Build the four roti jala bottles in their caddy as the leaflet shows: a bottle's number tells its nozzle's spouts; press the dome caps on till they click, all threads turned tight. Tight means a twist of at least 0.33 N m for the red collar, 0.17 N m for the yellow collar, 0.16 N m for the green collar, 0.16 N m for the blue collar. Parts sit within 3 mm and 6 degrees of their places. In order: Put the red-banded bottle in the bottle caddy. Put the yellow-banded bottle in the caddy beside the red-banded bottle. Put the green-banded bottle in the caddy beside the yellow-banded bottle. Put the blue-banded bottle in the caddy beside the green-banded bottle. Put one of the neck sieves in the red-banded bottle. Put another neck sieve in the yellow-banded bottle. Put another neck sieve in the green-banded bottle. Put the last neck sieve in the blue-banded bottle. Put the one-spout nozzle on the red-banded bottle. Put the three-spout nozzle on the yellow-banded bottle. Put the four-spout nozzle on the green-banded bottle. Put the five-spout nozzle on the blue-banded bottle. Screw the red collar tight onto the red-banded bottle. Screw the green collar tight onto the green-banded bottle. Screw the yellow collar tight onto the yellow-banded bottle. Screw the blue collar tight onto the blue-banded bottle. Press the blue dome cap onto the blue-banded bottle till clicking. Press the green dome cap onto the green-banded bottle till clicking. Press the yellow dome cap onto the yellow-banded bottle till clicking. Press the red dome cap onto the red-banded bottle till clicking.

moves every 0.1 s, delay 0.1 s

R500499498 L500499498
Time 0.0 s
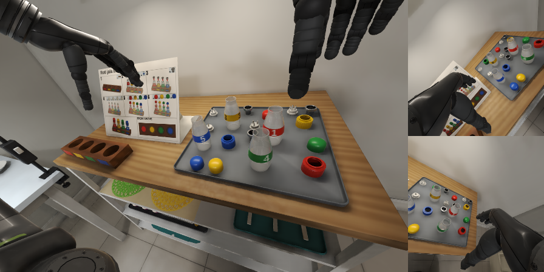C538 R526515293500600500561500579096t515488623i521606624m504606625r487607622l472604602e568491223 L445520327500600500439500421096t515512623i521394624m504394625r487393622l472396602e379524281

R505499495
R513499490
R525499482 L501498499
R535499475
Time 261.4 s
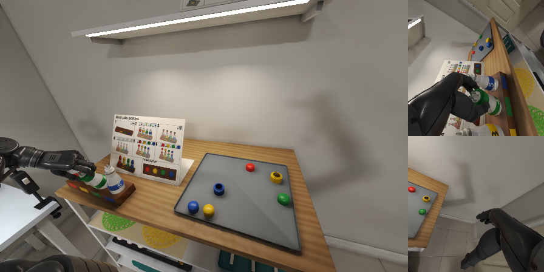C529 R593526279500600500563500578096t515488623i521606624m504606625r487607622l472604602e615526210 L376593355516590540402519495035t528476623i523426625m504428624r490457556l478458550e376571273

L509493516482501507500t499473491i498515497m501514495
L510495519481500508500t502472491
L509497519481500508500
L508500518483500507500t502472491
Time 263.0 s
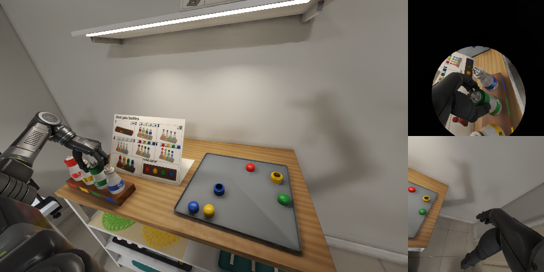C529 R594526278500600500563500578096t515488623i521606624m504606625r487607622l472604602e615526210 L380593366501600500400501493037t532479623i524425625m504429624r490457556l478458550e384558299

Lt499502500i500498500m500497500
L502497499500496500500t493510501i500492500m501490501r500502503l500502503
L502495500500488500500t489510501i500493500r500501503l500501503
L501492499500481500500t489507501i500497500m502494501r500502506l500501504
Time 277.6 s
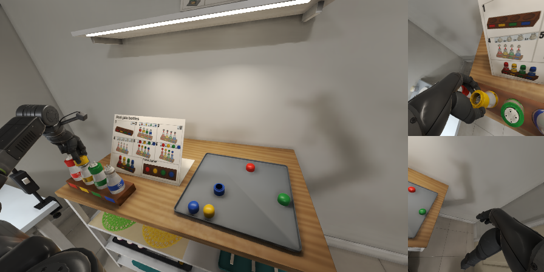C529 R594526278500600500563500578096t515488623i521606624m504606625r487607622l472604602e615526210 L361587372510598481547478414037t516480624i525428625m506428625r490457556l478458551e379556287

L504501494515500508500
L504502493517500508500
L504503493517500508500i498517495m499516494
L504504495516500508500
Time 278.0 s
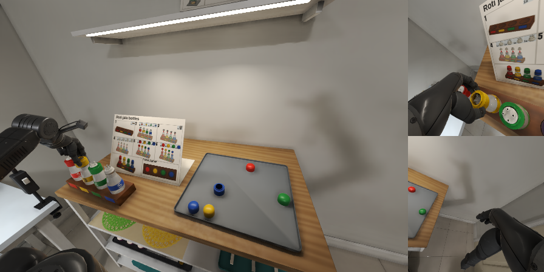C529 R594526278500600500563500578096t515488623i521606624m504606625r487607622l472604602e615526210 L362588371499600501548501412037t516480625i523428625m507428625r490457556l478458551e375558275

L504504497513500507500
L501502501
L498500505
L497499507496500498500
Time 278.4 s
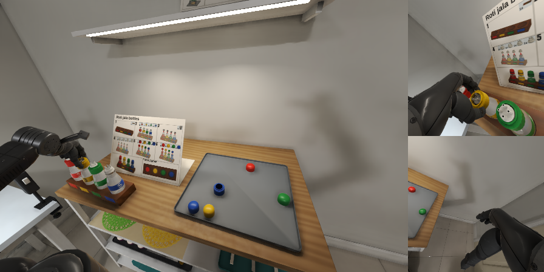C529 R593526279500600500563500578096t515488623i521606624m504606625r487607622l472604602e615526210 L362589371492599515547517414037t516480625i523428625m506428625r490457556l478458551e374561265

L498500506492500496500e502498519
L500500504489500494500
L501502502489500494500
L501503500
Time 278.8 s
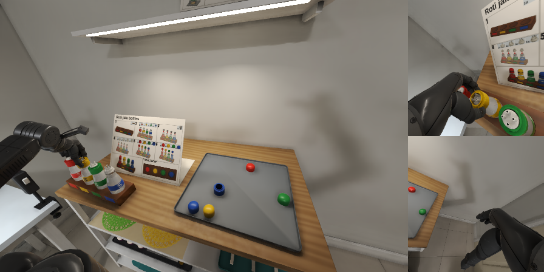C529 R593526279500600500563500578096t515488623i521606624m504606625r487607622l472604602e615526210 L361590373498600505548505412037t516480625i523428625m506428625r490457556l478458551e375560271

L502504498497500499500t502467489
hold
hold
L501502499
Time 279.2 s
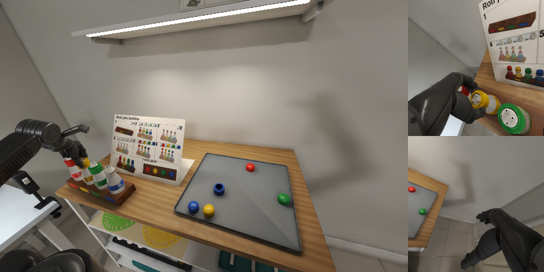C529 R594526279500600500563500578096t515488623i521606624m504606625r487607622l472604602e615526210 L361591372500600501548501412037t516480624i523428625m506428625r490457556l478458551e375559274

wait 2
L501504499t501467490i498517496
L501506500500503500500
L501507499499519500500
L501506499499538500500
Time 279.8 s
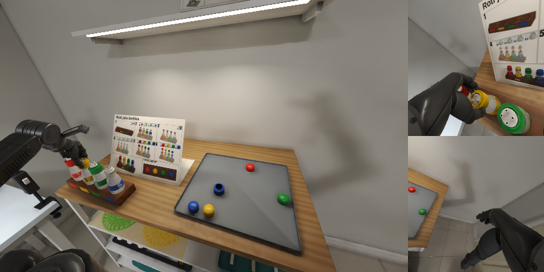C529 R593526279500600500563500578096t515488623i521606624m504606625r487607622l472604602e615526210 L361591373500600501547501412037t516480624i523428625m506428625r490457556l478458551e375560274

L500506499499550500500e502515507
L499506500499553500500e505515519
L500506500499555500500
L500505500500555500500
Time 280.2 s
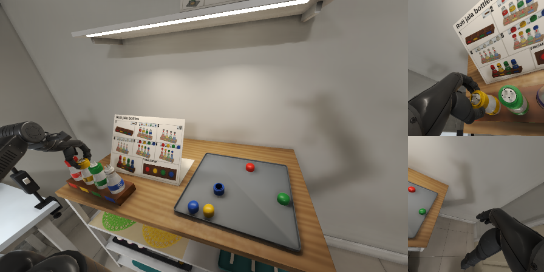C529 R593526279500600500563500578096t515488623i521606624m504606625r487607622l472604602e615526211 L361591373500600501494501400037t515480624i523428625m506428624r490457556l478458551e375563277

L501501500500541500500
L501497500500520500500
L501496499499489501500
L500496499500464501500
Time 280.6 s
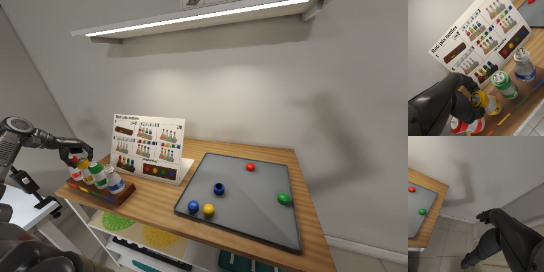C529 R593525278500600500563500578096t515488623i521606624m504606625r487607622l472604602e615526210 L361590372501600501444501417037t515480624i523428625m506428624r490457556l478458551e379562289

L501497497500450501500
L502497498501447500500e491495467
L502498499501446500500
L502499501501446500500e498488490
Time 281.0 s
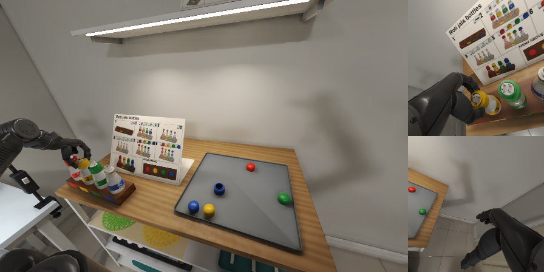C529 R594525278500600500563500578096t515488623i521606624m504606625r487607622l472604602e615526210 L361590372499600500495500400037t515480624i523428625m506428625r490457556l478458551e376562276

L501499501500446500500
L502498501500445500500
L501498501501444500500
L501498500501444500500e509493535
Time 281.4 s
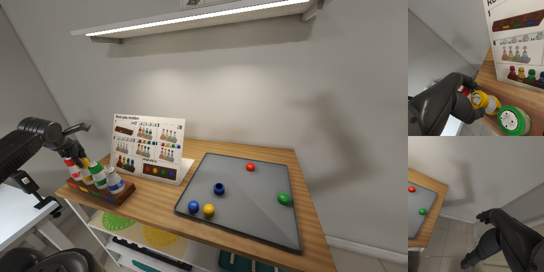C529 R593525278500600500563500578096t515488623i521606624m504606625r487607622l472604602e615526210 L361590372500600500561500421037t515480624i523428625m506428625r490457556l478458551e375556275

L501499500500444500500
L502498500500444500500
L502502500499456500500
L502507499499476500500
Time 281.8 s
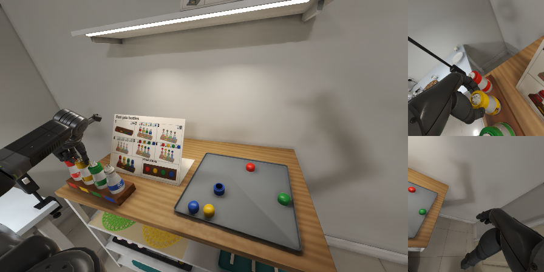C529 R593525278500600500563500578096t515488623i521606624m504606625r487607622l472604602e615526210 L361590372500600501598501482037t515480624i523428625m506428625r490457556l478458551e380554289

L501508499499504500500
L501506499499531500500
L500506499499549499500e484501458
L500506499499556499500e485504456
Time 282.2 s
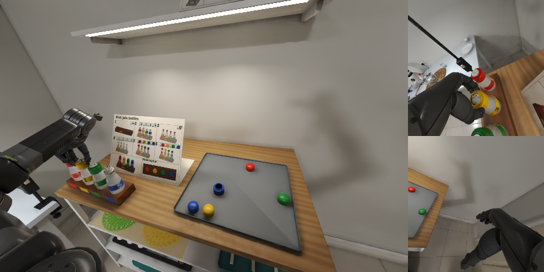C529 R593526278500600500563500578096t515488623i521606624m504606625r487607622l472604602e614526210 L361591372499600501599501487037t514480624i523428625m506428625r490457556l478458551e379554291

L501506500499557499500e488508458
L502506500499558500500e492510466
L501506500499557500500e495513476
L501506500500555500500e497515488
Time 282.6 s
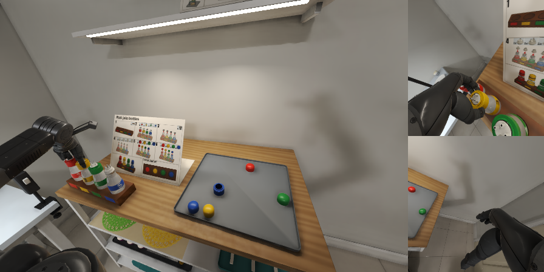C529 R593526279500600500563500578096t515488623i521606624m504606625r487607622l472604602e615526211 L361591373500600500566501424037t515480624i523428625m506428624r490457556l478458551e375556276

L500506500500554499500e500519499
L500506500500555499500e503518512
L500506500500555500500e506515527
L501506500499556500500
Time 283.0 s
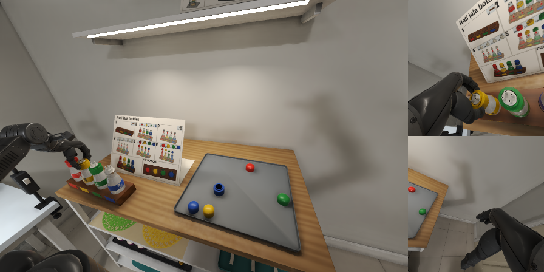C529 R593526279500600500563500578096t515488623i521606624m504606625r487607622l472604602e615526211 L361591373500600501501501400037t515480624i523428625m506428624r490457556l478458551e375562276

L501503500500547500500
L501498500500529499500
L500496500500502500500
L500496500500474500500
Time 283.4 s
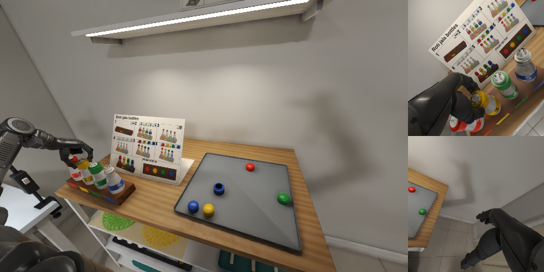C529 R593525279500600500563500578096t515488623i521606624m504606625r487607622l472604602e615526210 L361591372500600500446500416037t515480624i523428625m506428624r490457556l478458551e379562288

L501497499500454500500
L502497498501446500500
L502497499501446500500e494490471
L502498500501447500500e497490486
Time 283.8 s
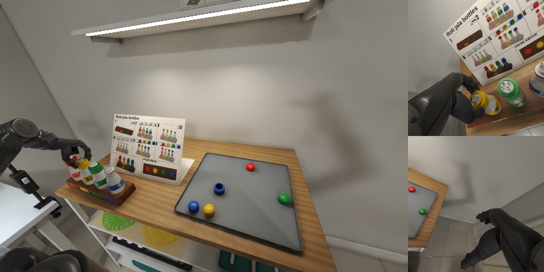C529 R594525278500600500563500578096t515488623i521606624m504606625r487607622l472604602e615526210 L361590372500600499489499401037t514480624i523428625m506428625r490457556l478458551e376561276

L502499501501448500500
L502499501500446500500e502488510
L501498501500442500500
L502497501500439500500
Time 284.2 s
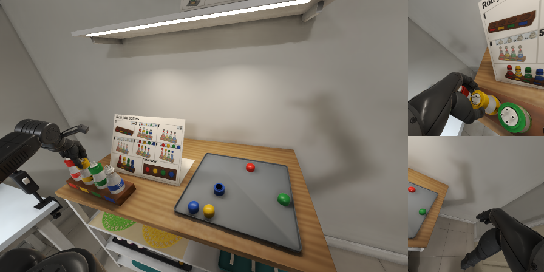C529 R593526279500600500563500578096t515488623i521606624m504606625r487607622l472604602e615526210 L361591372500600500556500417037t514480624i523428625m506428625r490457556l478458551e375557274

L501498500500437501500
L502501500500446501500
L502506500500468500500
L501508500499498500500
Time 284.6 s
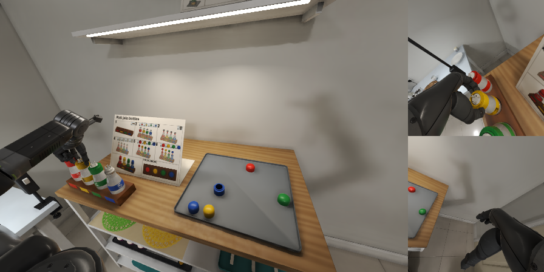C529 R594526279500600500563500578096t515488623i521606624m504606625r487607622l472604602e615527210 L361591372499600501598501479037t514480624i523428625m506428625r490457556l478458551e379554288

L500507499499530500500e491503476
L501507499498552499500e486506458
L501506499499563499500e487513456
L501506499499563499500e491516463
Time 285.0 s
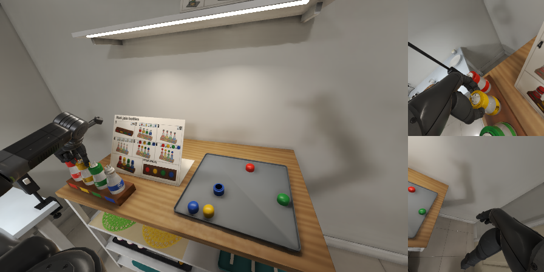C529 R593526279500600500563500578096t515488623i521606624m504606625r487607622l472604602e615527210 L361592373499600501591501458037t514480624i523428625m506428624r490457556l478458551e377555284

L501506500500559500500e494516475
L501506500500556500500e497516487
L501506500500553500500e500517499
L501506500499553500500e503516514
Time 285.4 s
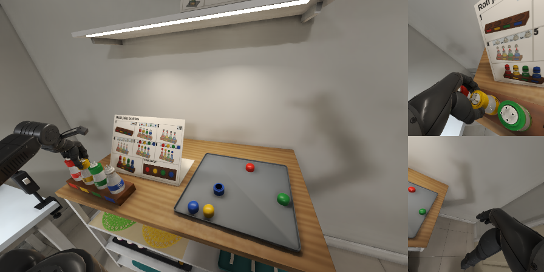C529 R593526279500600500563500578096t515488623i521606624m504606625r487607622l472604602e615526210 L361592373499600501535501406037t514480624i523428625m506428624r490457556l478458551e375560274

L501506501499555500500e506511527
L500506501500557499500t504467489m500515495e510504539
L501506500500549499500e512500540
L501505500500530499500
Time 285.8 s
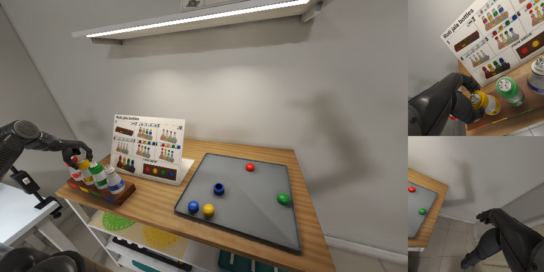C529 R593526279500600500563500578096t515488623i521606624m504606625r487607622l472604602e615526211 L361592373500600500467500406037t514480624i523428625m506428624r490457556l478458551e377563282

L501505500500512500500
hold
hold
L500500500
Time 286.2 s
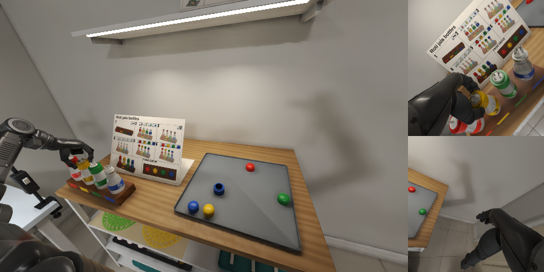C529 R593526279500600500563500578096t515488623i521606624m504606625r487607622l472604602e615526210 L361592372500600501444501417037t515480624i523428625m506428624r490457556l478458551e379562289

L500497500500497500500
L500496501500480500500
L501497500500460500500
L502497498501448500500
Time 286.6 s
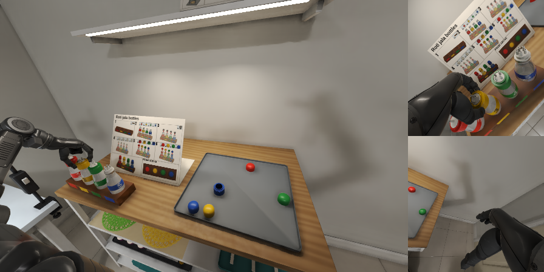C529 R593525279500600500563500578096t515488623i521606624m504606625r487607622l472604602e615526210 L361591372500600500451500413037t515480624i523428625m506428625r490457556l478458551e378562286

L502497498501446500500e492492467
L502498500501447500500e496490481
L502499501500447500500e499491495
L502499501500447500500
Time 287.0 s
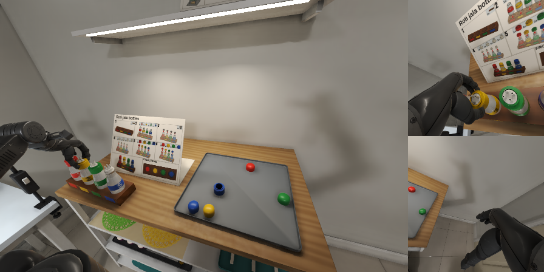C529 R594525278500600500563500578096t515488623i521606624m504606625r487607622l472604602e615526210 L361591372500600500517500402037t515480624i523428625m506428625r490457556l478458551e375560273

L502499500500443500500
L501498500500439500500e508489532
L501498500500438500500
L502499501500440501500
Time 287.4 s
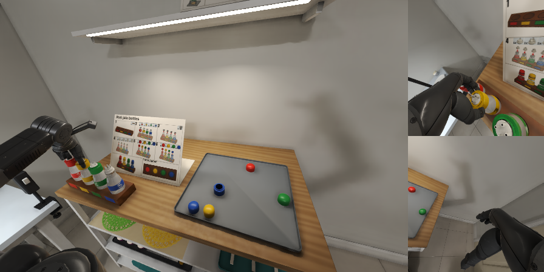C529 R594526278500600500563500578096t515488623i521606624m504606625r487607622l472604602e615526210 L361591372500600500578500438037t515480624i523428625m506428625r490457556l478458551e376556278

L502504501500460501500
L502508500499485500500
L500507498499518499500
L501507498498544499500
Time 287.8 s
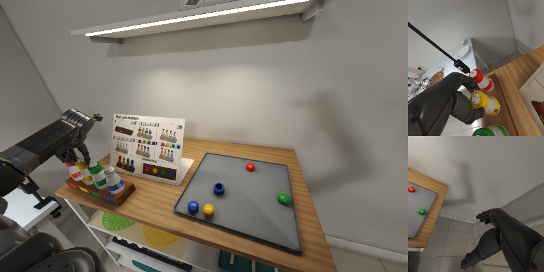C529 R593525278500600500563500578096t515488623i521606624m504606625r487607622l472604602e615526210 L361591372499600501599501488037t514480624i523428625m506428625r490457556l478458551e380555290

L501507499499559499500e486510456
L501507500499564499500e489518460
L501507500499561499500e493519470
L501507500499557500500e496515483
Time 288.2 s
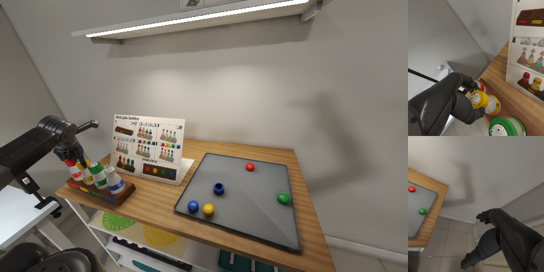C529 R593525279500600500563500578096t515488623i521606624m504606625r487607622l472604602e615526211 L361591373500600501572501431037t515480624i523428625m506428624r490457556l478458551e375557278

L501506500500554500500e499515494
L501506500500554499500e502516507
L500507500499554499500e505513521
L500506500499556500500e509509533
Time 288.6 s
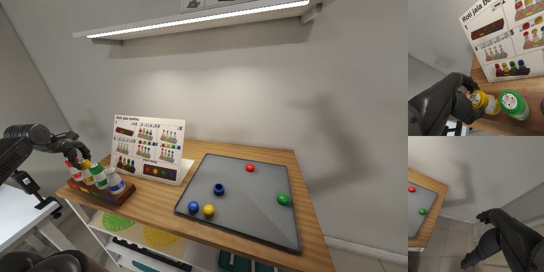C529 R593526279500600500563500578096t515488623i521606624m504606625r487607622l472604602e615527211 L361592373500600501509501400037t515480624i523428625m506428624r490457556l478458551e375563275

L500505500500554500500
L501501500500538500500
L501497500500515499500
L500496500500484500500
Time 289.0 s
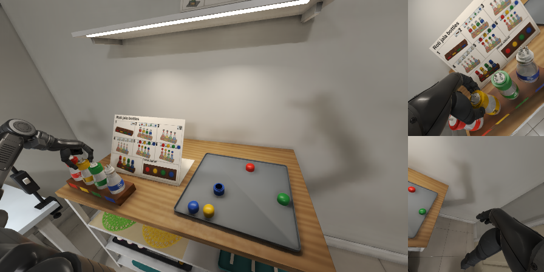C529 R593526279500600500563500578096t515488623i521606624m504606625r487607622l472604602e615526210 L361592372500600501447501415037t515480624i523428625m506428624r490457556l478458551e379563288

L500497499500460500500e488497462
L502497498500448500500
L503497498501446500500
L503498500501447500500e496484480
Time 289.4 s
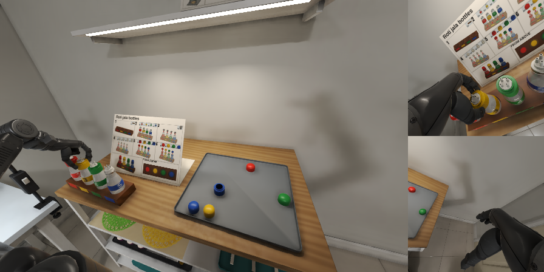C529 R594526278500600500563500578096t515488623i521606624m504606625r487607622l472604602e615526210 L361591372500600499482499402037t515480624i523428625m506428625r490457556l478458551e376562277

L502499501501448500500
L501499501500447500500
L501498500500443500500e504485518
L502498500501439500500
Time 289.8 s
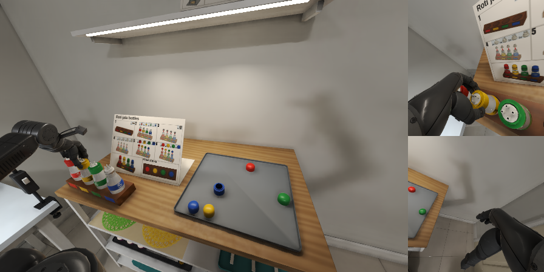C529 R593525278500600500563500578096t515488623i521606624m504606625r487607622l472604602e615526210 L361591372499600500549500413037t515480624i523428625m506428625r490457556l478458551e375555273

L502498501501437500500
L501500501500441500500
L502504501499460500500
L502508500499484500500
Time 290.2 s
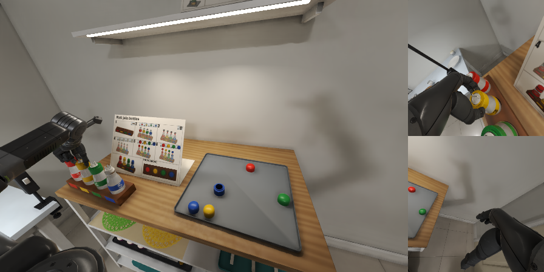C529 R594526279500600500563500578096t515488623i521606624m504606625r487607622l472604602e615527210 L361591372500600501596501473037t515480624i523428625m506428625r490457556l478458551e379552286

L501507499499518500500t502468490i498518495
L501507499499544499500e488502464
L501507499499560499500e486509455
L501507499499564499500e488516459
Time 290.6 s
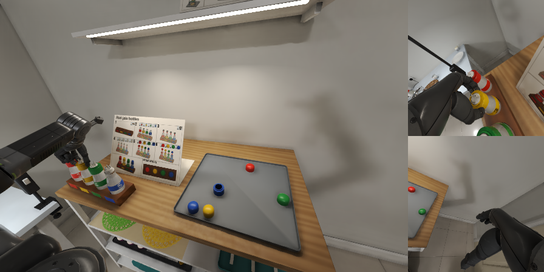C529 R593526279500600500563500578096t515488623i521606624m504606625r487607622l472604602e615526210 L361592373499600501594501465037t514480624i523428625m506428625r490457556l478458551e378552285

L501507500499561500500e492517470
L501507500499557500500e496517483
L501507500499554500500e499517496
L500506500499553499500e502519507
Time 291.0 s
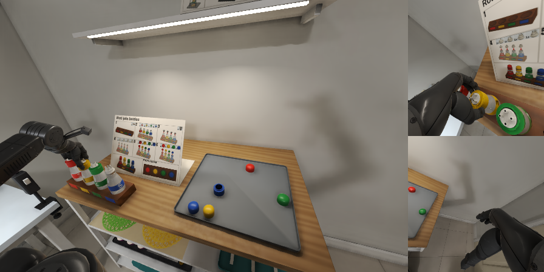C529 R593526279500600500563500578096t515488623i521606624m504606625r487607622l472604602e615527211 L361593373499600501542501409037t514480624i523428625m506428624r490457556l478458551e375557274

L500506500499554499500e504516521
L500506500500556499500e508513533
L500506500500554499500
L501506500500538499500
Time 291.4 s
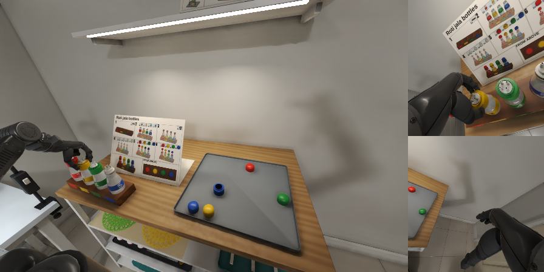C529 R593526279500600500563500578096t515488623i521606624m504606625r487607622l472604602e615526211 L361592373500600500474500403037t514480624i523428625m506428624r490457556l478458551e376563280

hold
L500506500500505500500
hold
hold
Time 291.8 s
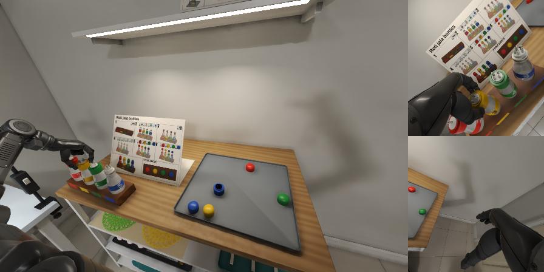C529 R593526279500600500563500578096t515488623i521606624m504606625r487607622l472604602e615526210 L361592373500600501444501417037t514480624i523429625m506428624r490457556l478458551e379562288

hold
L500501501
L500497500499497500500t504467490
L500496501500479500500
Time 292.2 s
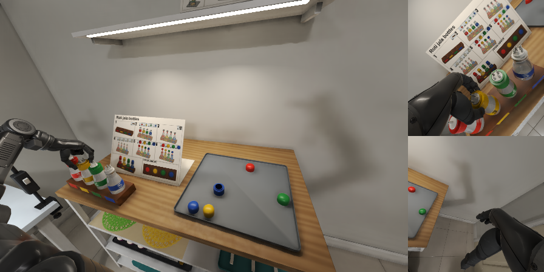C529 R593526279500600500563500578096t515488623i521606624m504606625r487607622l472604602e615526210 L361592372500600501444501417037t514480624i523429625m506428624r490457556l478458551e379562288

L500497500500459500500
L502497498501448500500
L503497498501446500500
L503498500501448500500e497487480
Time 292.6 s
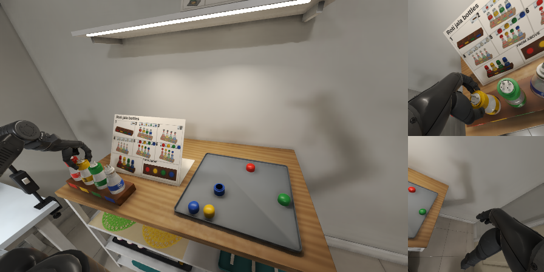C529 R594526278500600500563500578096t515488623i521606624m504606625r487607622l472604602e615526210 L361592372500600500492500400037t514480624i523428625m506428624r490457556l478458551e376561277

L502499501501448500500e499489495
L501499501501447500500
L501498501500443500500
L501499500500439500500e508489533
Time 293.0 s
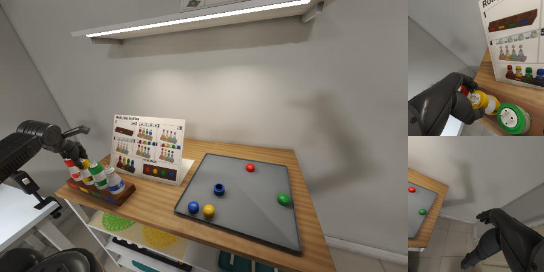C529 R594526279500600500563500578096t515488623i521606624m504606625r487607622l472604602e615526210 L361592372500600500557501418037t514480624i523428625m506428624r490457556l478458551e375557273

L502498501500437500500
L502499501500440500500
L502504500499459500500
L502508499499485500500
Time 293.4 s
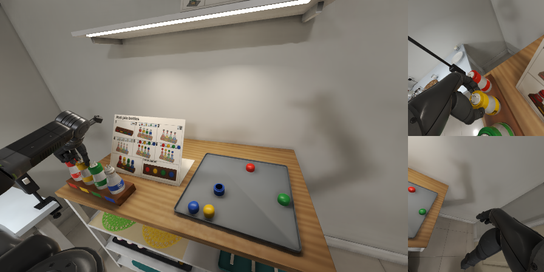C529 R594526279500600500563500578096t515488623i521606624m504606625r487607622l472604602e615526210 L361592372500600501598501482037t514480624i523428625m506428624r490457556l478458551e379553286

L501507498499519500500
L501507499499544499500t506467490
L501507499499559499500e486509456
L501507500499563499500e489516460
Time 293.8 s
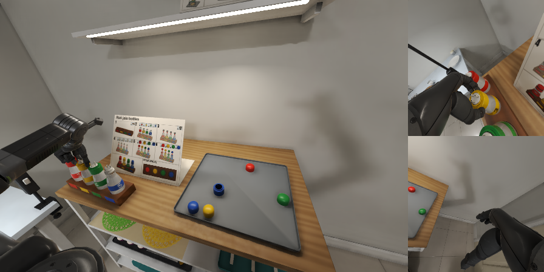C529 R593526279500600500563500578096t515488623i521606624m504606625r487607622l472604602e615526210 L361592373499600501590501456037t516480624i523428625m506428624r490457556l478458551e378553285

L501507500499561500500e493519470
L501507500499557500500t502467490m500514496e496516483
L501507500499554500500e499518495
L501507500500554499500e501518507
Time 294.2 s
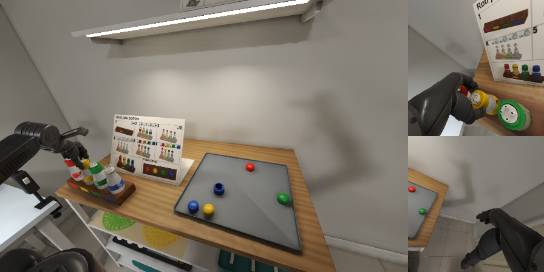C529 R593526279500600500563500578096t515488623i521606624m504606625r487607622l472604602e615527211 L361592373499600500534501406037t516480624i523428625m506428624r490457556l478458551e375558274

L501507500500555499500e505518519
L501506500499556499500
L501505500499555500500
L501501500500538500500
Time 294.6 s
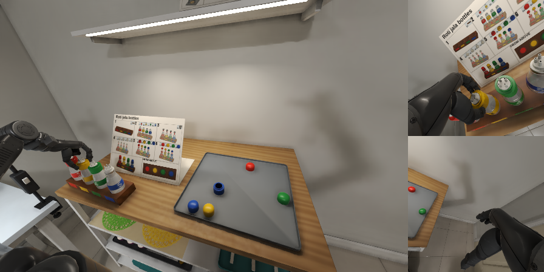C529 R593525278500600500563500578096t515488623i521606624m504606625r487607622l472604602e615526211 L361592372500600500465500406037t516480624i523428625m506428624r490457556l478458551e376562280

L501497500500515500500
L500496500500484500500t501467490
L500497499500460500500
L501497498501447500500
